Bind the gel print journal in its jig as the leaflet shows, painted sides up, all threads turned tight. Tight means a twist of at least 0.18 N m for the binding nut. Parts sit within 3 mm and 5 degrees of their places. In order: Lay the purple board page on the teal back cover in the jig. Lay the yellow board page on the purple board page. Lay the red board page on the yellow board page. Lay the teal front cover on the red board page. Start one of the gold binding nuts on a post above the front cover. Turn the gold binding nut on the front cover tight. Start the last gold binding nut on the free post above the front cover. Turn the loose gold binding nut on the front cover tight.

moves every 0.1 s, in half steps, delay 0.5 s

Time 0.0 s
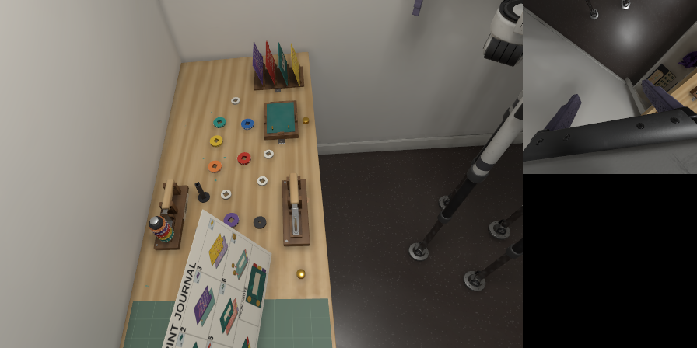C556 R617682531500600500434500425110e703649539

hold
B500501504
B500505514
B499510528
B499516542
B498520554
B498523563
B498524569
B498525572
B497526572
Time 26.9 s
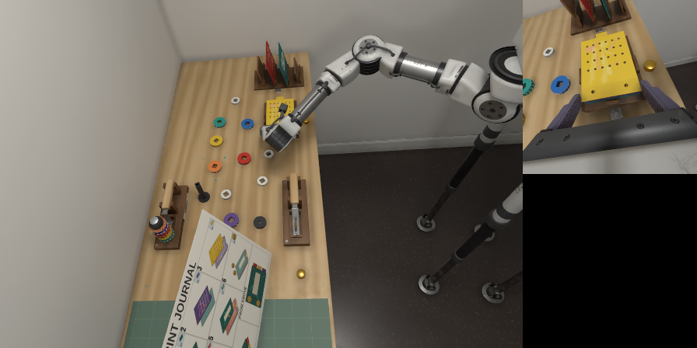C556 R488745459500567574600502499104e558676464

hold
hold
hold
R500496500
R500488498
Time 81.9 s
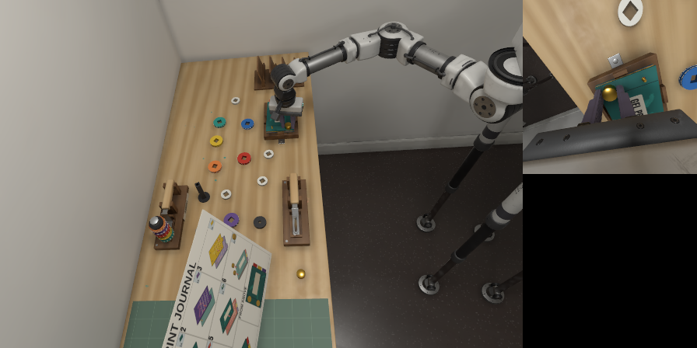C556 R495745461500600500402500521025e581683488

hold
hold
hold
hold
hold
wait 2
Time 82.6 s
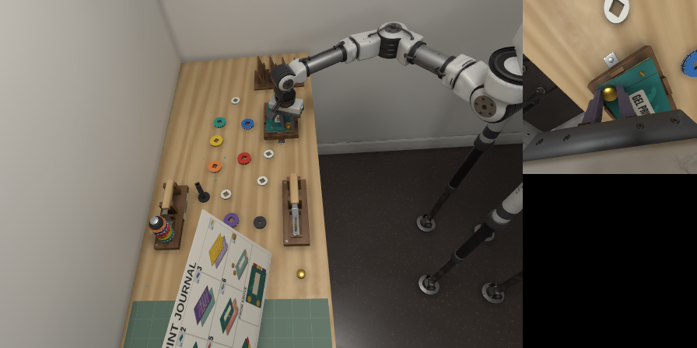C556 R495745461500600500407500538024e581683488

R500496500
R500488500
R505478494500498500500
R510468483500496500500e504480504
R520464464500492500500e508474505
R532464441500486500500e508476505
R546468420498480500500
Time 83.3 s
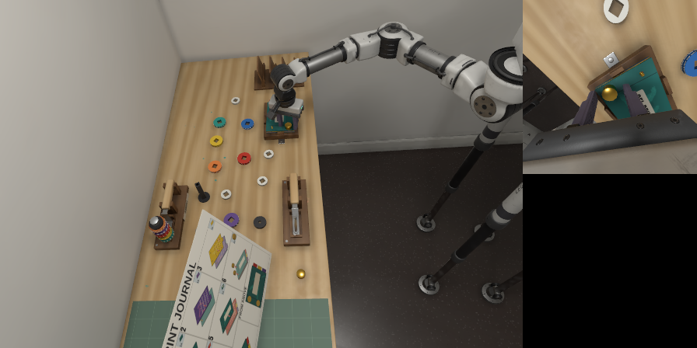C556 R495745461500600500408500538046e581682488

R553474407500476500500
R558478399500476498500
R558480395500476498500e485486489
R551482392498474500500e479482484
R541484389498474500500
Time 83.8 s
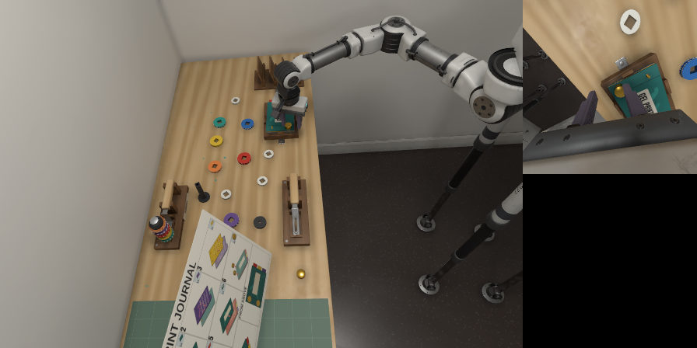C556 R499737453500600500405500532046e582678489

R531490386498476498500
R517494383500474498500
R507498380500474500500e436496438
R502500378500476500500e433492425
R502500378498476500500e435498419
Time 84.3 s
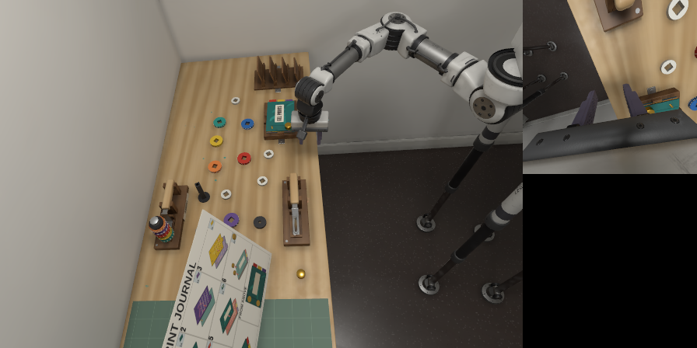C556 R514730426500600500400500510046e580674488

R500500377498474500500e438502412
R493502381500474502500e443502406
R487510384500474502500e449502403
R475518387498476500500e455508399
R462528392498476500500e462520398
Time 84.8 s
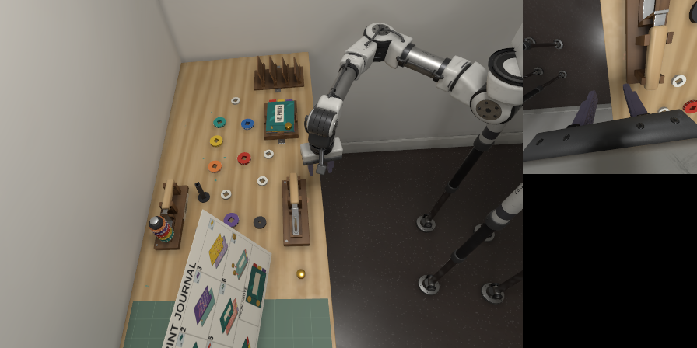C556 R518729395500600500401500487046e564673472

R452534397500474500500e468520392
R445538398500474500500e476518389
R445540400498476502500
R447540404498476502500
R454538419500480502500
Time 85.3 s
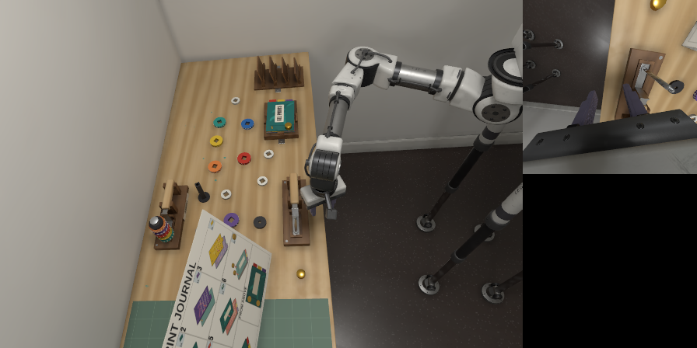C556 R516731363500600500407500464046e550674447

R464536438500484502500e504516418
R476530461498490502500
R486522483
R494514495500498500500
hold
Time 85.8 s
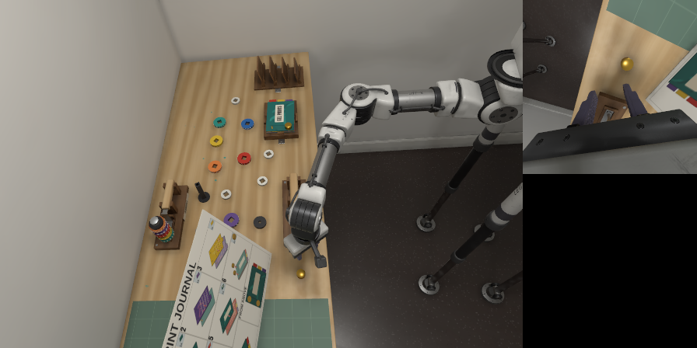C556 R504740338501600500416500445046e544680416

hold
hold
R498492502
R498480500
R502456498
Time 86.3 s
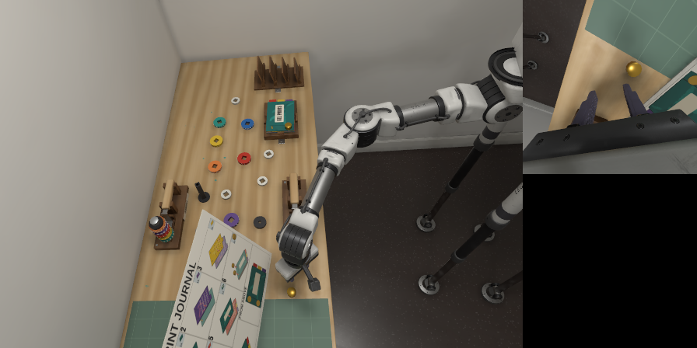C556 R497748326500600500422500437046e545684403

R504438496
R509432493500500502500e500460500
R515438487
R515460485
R513486485
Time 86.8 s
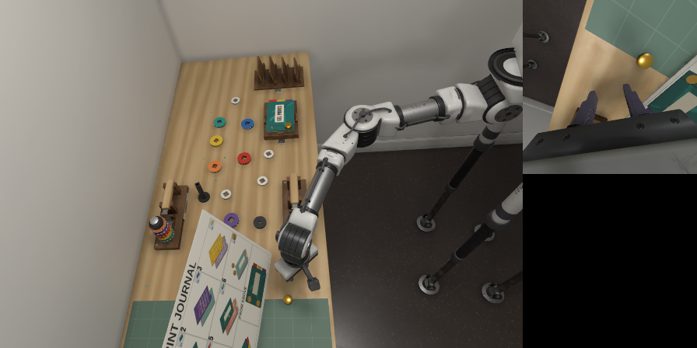C556 R497746326500600500423500436046e545683403

R509506489
R505512494
R502508498
hold
hold
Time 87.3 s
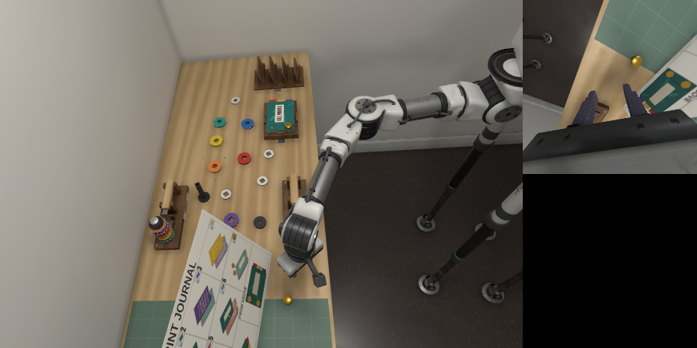C556 R499732324499600500423499436046e545675403

hold
B504506500
B510515500
R498504498 B516523500
B518526500
B516523500
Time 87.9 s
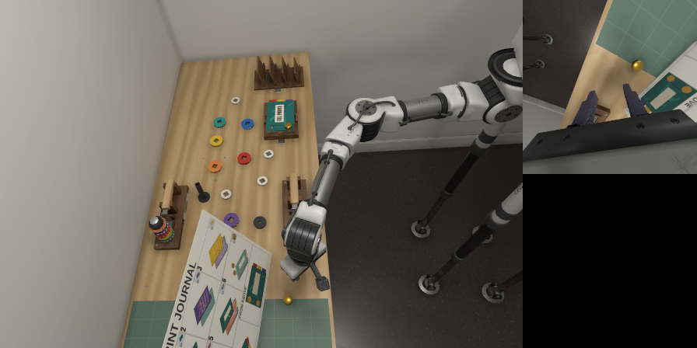C556 R501733322500600500423500436046e545676402

B510514499
hold
hold
hold
hold
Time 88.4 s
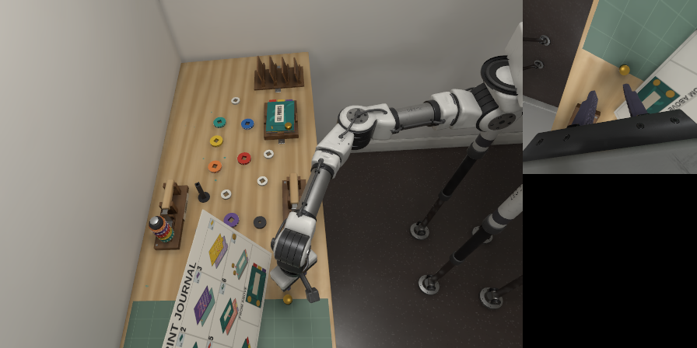C556 R495733316500600500423500436046e538676395

hold
hold
hold
R500510500
R500524498
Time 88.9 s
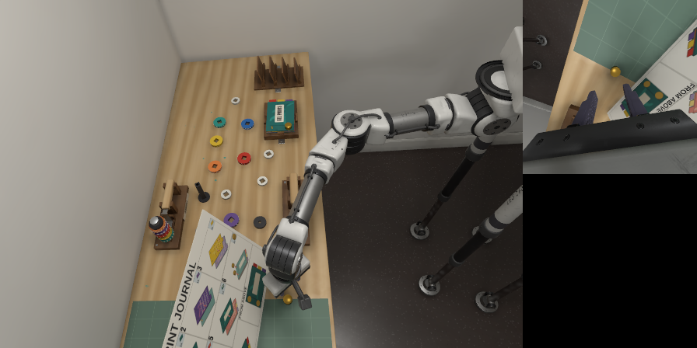C556 R491733313500600500423500437046e534676392

R500542498
R500552498
R500556498
R502548498
R502534500
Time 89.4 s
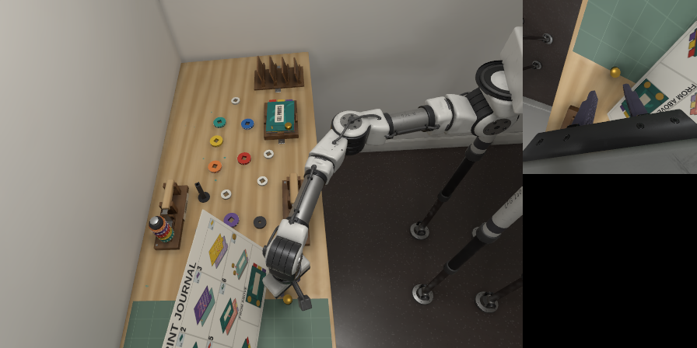C556 R491734313500600500423500437046e534676392

R500520500e500504500
hold
hold
R500500500
hold
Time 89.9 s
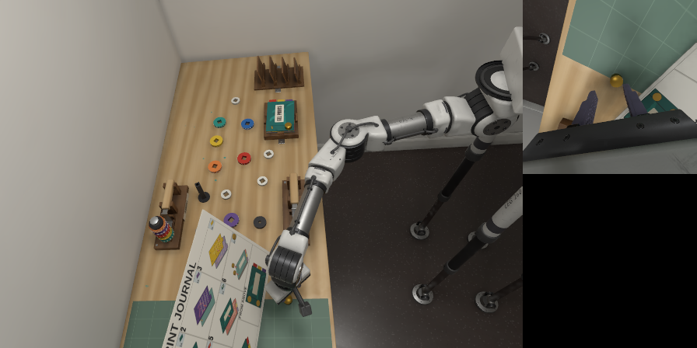C556 R491747312500600500423500437046e534683392

hold
hold
hold
R502500498
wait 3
R496502496
R493502491
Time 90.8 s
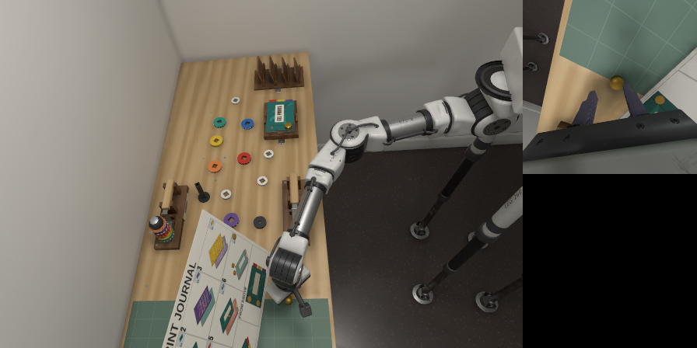C556 R491749312500600500423500437046e534684392

R491506485
R489510485
R493518487
R497522494
R498518496
R500512498
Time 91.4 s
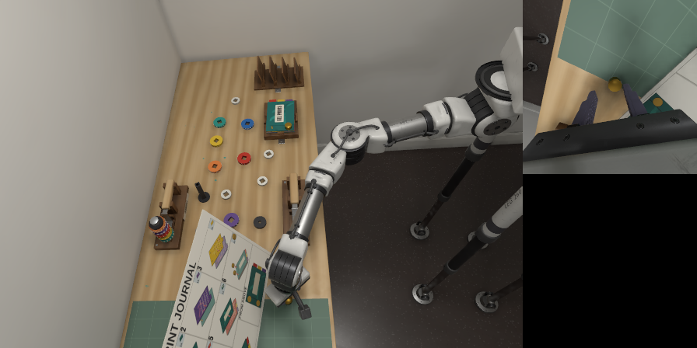C556 R490749311500600500423500437046e535684390

hold
R500502502
hold
R500500500500500500464
hold
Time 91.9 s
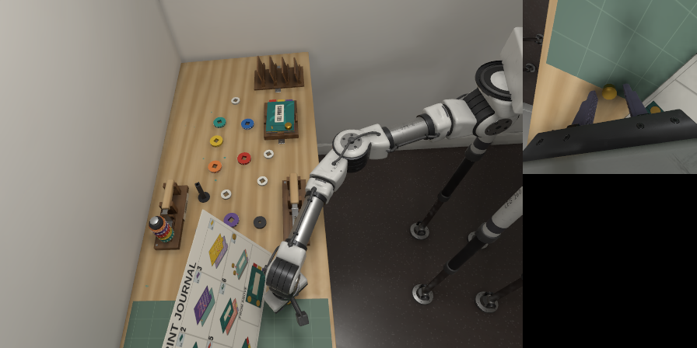C556 R489754308500600500423500437046e536687386

R500500500
hold
hold
hold
hold
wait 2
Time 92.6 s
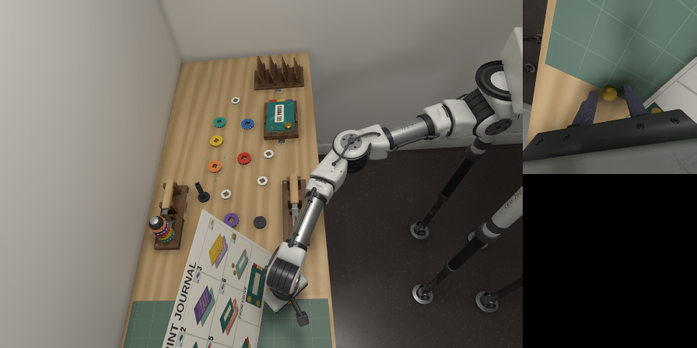C556 R489754308500600500423500437046e536687386

hold
R500492500
R500482502500498500500
R495468512500490498500
R490460525500480498500
R479454548500462498500e492468541
R471454572500442498500
R463456593500428498500
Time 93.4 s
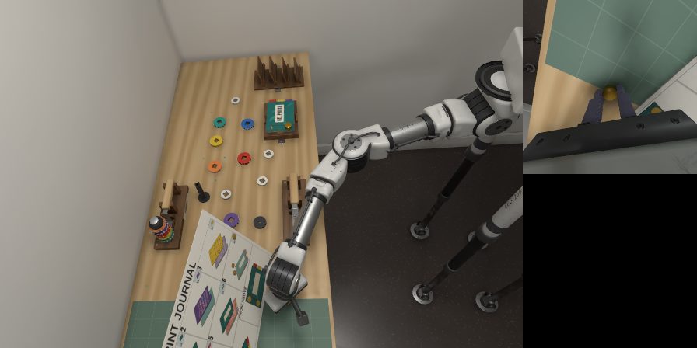C556 R489754308500600500423500437025e536687386

R458458602500418498500
R456460606500414498500e499480574
R456460604500414498500e503474569
R459464609502414498500e507478569
R467472611502412498500e507490569
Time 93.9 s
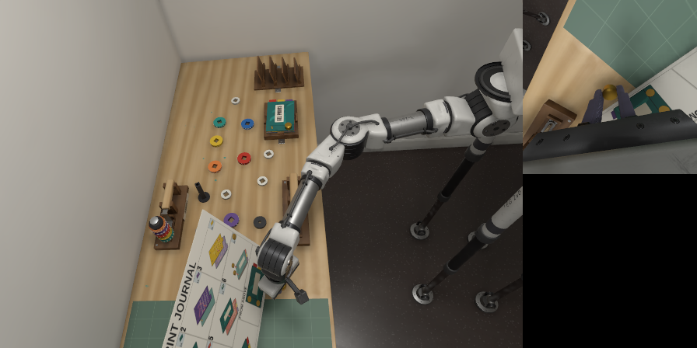C556 R485743318500600500443500418025e534681394

R473476612500412498500e513490576
R483486615500412498500e515496578
R489494619500414498500e520494580
R495500620500414496500
R496500622500412496500
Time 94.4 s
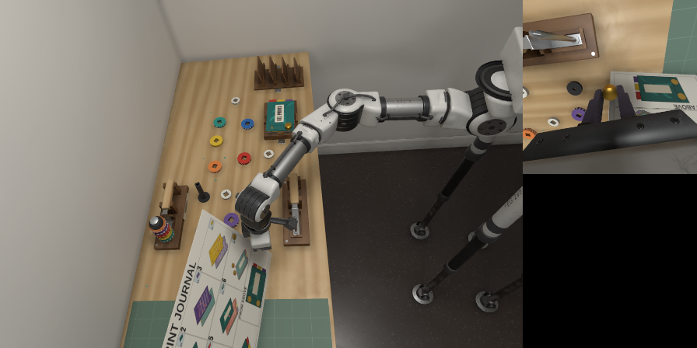C556 R473733346500600500517500402025e534676414

R496498620500412498500e529500573
R496500622498414498500e532500569
R498502620498414498500e532500563
R504506621500412498500e534504562
R511506618500412498500e540506562
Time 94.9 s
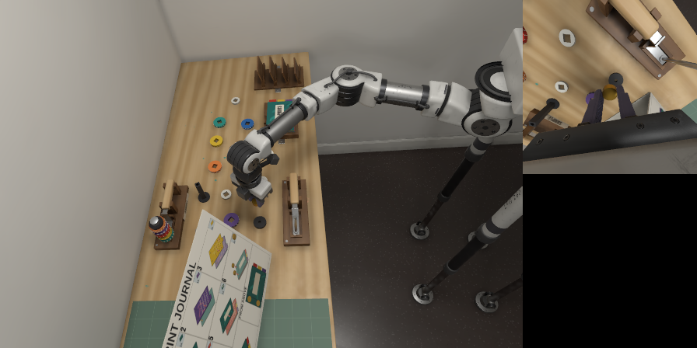C556 R469729378500600500583500444025e539675435

R523508617498412498500e548506567
R531512616498412498500e554506567
R535516614498414498500e556508564
R537518612498414498500e559508560
R540518608498416498500
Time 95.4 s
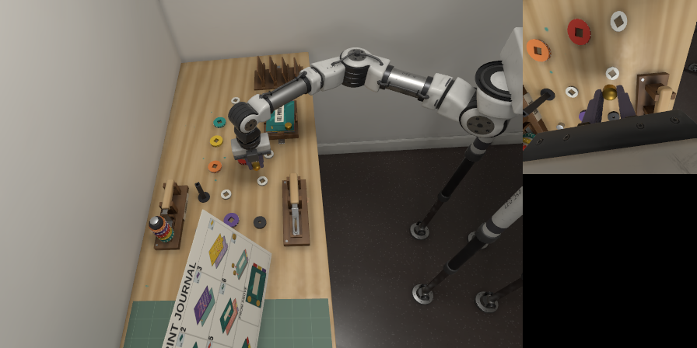C556 R468730407501600500599499513025e547675453

R537520600500422498500
R528524581500438500500
R521522558500454500500
R513518533500472500500
R505514515
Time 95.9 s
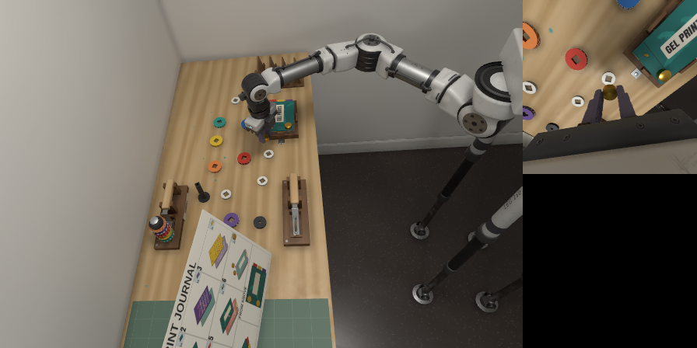C556 R476733441501600500553500585025e561677471

R500508502
R500502500500500500500e498492500
hold
hold
hold
